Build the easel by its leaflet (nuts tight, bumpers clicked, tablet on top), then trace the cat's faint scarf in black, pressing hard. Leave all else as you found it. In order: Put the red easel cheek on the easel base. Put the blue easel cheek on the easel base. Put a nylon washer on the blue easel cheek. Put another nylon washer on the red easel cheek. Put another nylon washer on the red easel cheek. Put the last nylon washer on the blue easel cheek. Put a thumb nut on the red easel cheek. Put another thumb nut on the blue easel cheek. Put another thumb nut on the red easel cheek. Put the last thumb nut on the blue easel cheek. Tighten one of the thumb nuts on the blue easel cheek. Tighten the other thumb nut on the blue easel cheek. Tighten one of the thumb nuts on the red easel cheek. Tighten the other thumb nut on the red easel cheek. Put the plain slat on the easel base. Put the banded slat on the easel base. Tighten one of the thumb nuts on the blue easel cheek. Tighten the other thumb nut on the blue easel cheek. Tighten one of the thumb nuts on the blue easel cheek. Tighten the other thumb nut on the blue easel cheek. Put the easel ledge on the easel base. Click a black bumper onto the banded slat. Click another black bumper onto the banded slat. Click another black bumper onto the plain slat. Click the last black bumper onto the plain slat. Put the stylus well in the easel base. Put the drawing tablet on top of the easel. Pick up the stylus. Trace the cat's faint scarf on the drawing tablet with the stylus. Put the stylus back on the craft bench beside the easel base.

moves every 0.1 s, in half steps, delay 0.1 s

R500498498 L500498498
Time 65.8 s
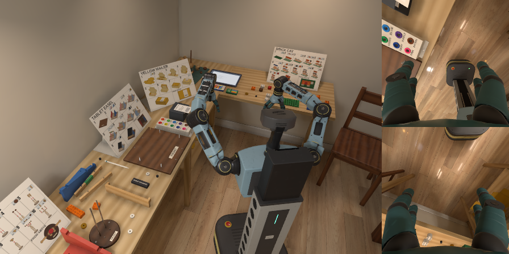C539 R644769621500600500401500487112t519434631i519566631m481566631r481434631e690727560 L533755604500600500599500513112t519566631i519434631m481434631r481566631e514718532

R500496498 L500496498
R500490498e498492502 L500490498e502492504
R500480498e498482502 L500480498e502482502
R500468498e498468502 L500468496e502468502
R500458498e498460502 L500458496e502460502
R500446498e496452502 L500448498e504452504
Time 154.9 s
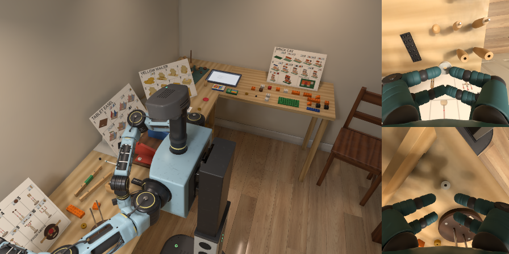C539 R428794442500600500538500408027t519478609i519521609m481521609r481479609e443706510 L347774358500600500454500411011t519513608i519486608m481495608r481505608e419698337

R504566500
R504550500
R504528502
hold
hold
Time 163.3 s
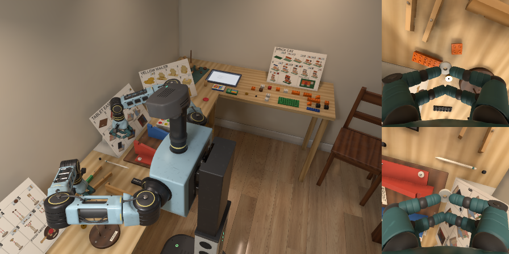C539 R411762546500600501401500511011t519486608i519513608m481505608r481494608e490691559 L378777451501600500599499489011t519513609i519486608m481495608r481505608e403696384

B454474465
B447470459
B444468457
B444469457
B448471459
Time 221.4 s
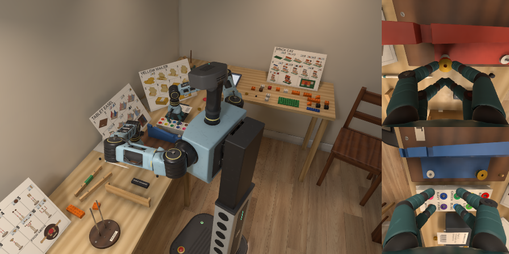C539 R480774599500600502406499535038t518473631i519527631m481527631r481473631e554697599 L429786531500600500594500465019t519517630i519482630m481495630r481505630e425704459

L500510496
L500514496
L500514498
L500514498
L500512498
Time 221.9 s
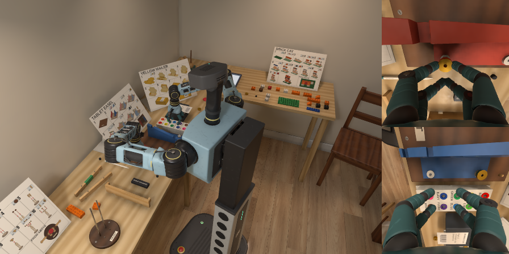C539 R480774599500600502406499535038t518473631i519527631m481527631r481473631e554697599 L428789531500600499594500465019t519517630i519482630m481495630r481505630e426706460

L502512496
L500514496
hold
L500506498
hold
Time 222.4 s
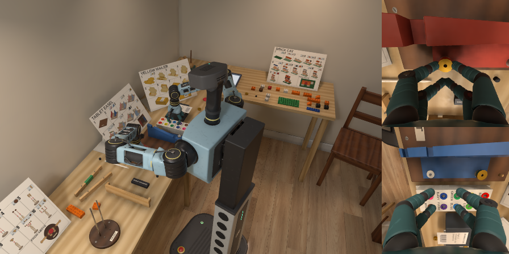C539 R480774599500600502406499535038t518473631i519527631m481527631r481473631e554697599 L429792531500600500594500465019t519517630i519482630m481495630r481505630e426707460

hold
L500500498
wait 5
Lt499477489i500536479m500531477r500468476
Lt500491497i500515494m500513493r500486493
Lt500501500i500499500m500499500r500501500
Lt500503500i500497500m500497500r500503500
Lt500504500i500496500m500496500r500505500
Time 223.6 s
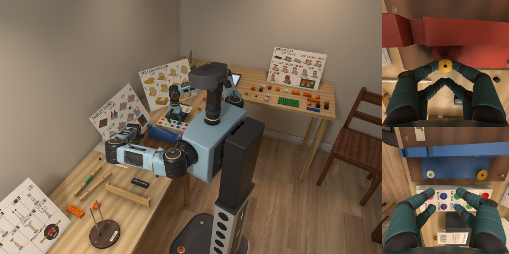C539 R480774599500600502406499535038t518473631i519527631m481527631r481473631e554697599 L429792531500600500594500465022t519519630i519480630m481493630r481506631e426707460

Lt500511500i500488500m500482500r500519500
Lt500511501m500482501
Lt500504501i500495501m500485501
Lt500499500i500501500r500507500
hold
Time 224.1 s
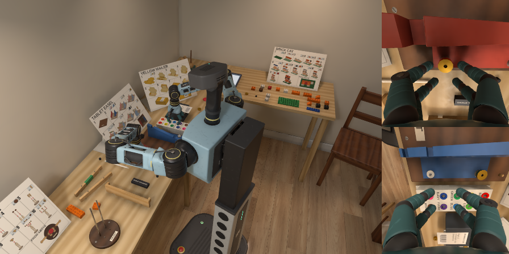C539 R480774599500600502406499535038t518473631i519527631m481527631r481473631e554697599 L428792531500600500594500465043t519529631i519470631m481476631r481524631e426707460

Li500502500m500498500
hold
hold
R515494513t500490500i500509500m500510500r500491500 L498474496t500509500i500491500m500490500r500510500
R527488531500502500500 L495448493500496500500
R545480553498504500500r500492500 L481418488500482500500
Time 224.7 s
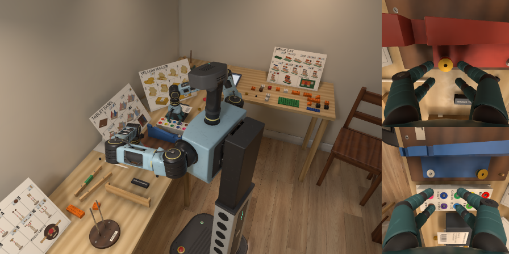C539 R482773601500600502406499535050t518466631i519533631m481533631r481468631e556697599 L428788530500600500594500465050t519534631i519467631m481467631r481532631e425705459

R554476564498506500500 L468404481500464500500
R557476570498506500500 L451396471500448500500
R552478563 L439398466500438500500e488452459
R536486544 L437406464500442500500e490456461
L441418466498450500500e495458471
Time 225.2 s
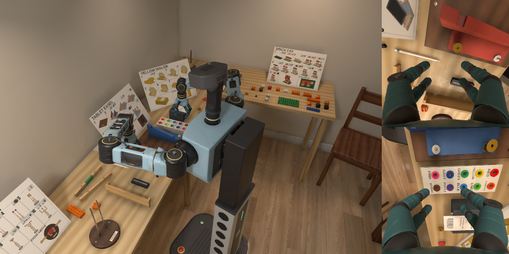C539 R492769614500600501408499538056t518463631i519536631m481536631r481464631e565697598 L420770526499600500600501495056t519536631i519464631m481464631r481536631e423698452

R506496505 L460444476498468500500e498474482
hold
R502498498500502500500
hold
hold
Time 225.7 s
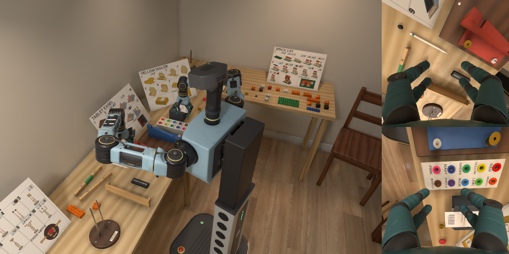C539 R493769615500600501408500539056t518463631i519536631m481536631r481464631e567697598 L413761523500600499599500513056t519536631i519464631m481464631r481536631e422692448

hold
B500498499
B501493498
B501486496
B502477493
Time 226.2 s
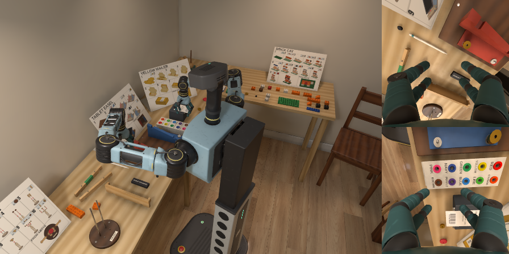C539 R495768617500600501408500540056t518463631i519536631m481536631r481464631e569697600 L414761525500600499599500512056t519536631i519464631m481464631r481536631e423692451

B503469490
L506498503 B503462488
B503455486
B504449484
B505444482
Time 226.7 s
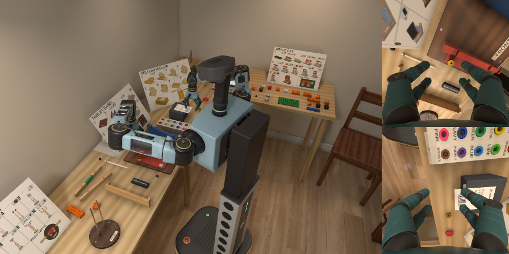C539 R513769636500600501410500544056t518463631i519536631m481536631r481464631e585697616 L428761548500600499600500508056t519536631i519464631m481464631r481536631e433692473

R502500500 B505440481
B505436480
B505433479
B505432479
B505431479
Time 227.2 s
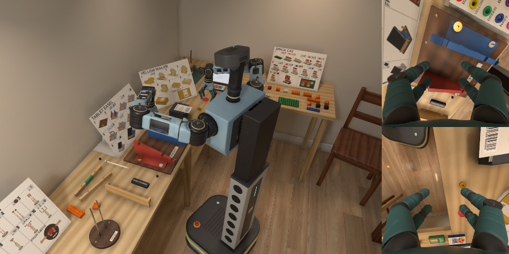C539 R542769666500600501413500550056t518463631i519536631m481536631r481464631e613697640 L451761584499600499600501501056t519536631i519464631m481464631r481536631e451692508

B505432479
B505433479
B505435479
B505438480
B504443482
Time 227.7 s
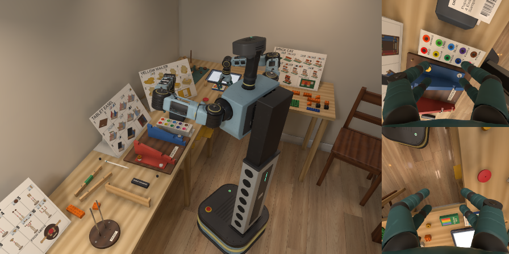C539 R575769694500600501417500556056t518463631i519536631m481536631r481464631e643697663 L478761619499600499600501493056t519536631i519464631m481464631r481536631e472692543

B504448484
B504454486
B504460487
B503467490
B502475492
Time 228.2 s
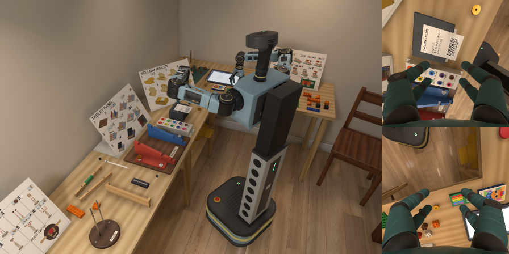C539 R598769711500600501420500560056t518463631i519536631m481536631r481464631e664697677 L497761641499600499599501488056t519536631i519464631m481464631r481536631e487692566

B501483495
B501491497
hold
hold
hold
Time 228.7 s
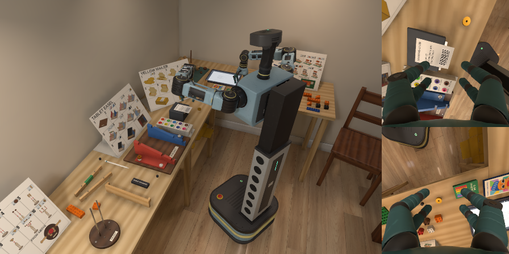C539 R602769714500600501421500561056t518463631i519536631m481536631r481464631e669697679 L501761645499600499599501487056t519536631i519464631m481464631r481536631e491692570

hold
hold
hold
hold
hold
L519512516
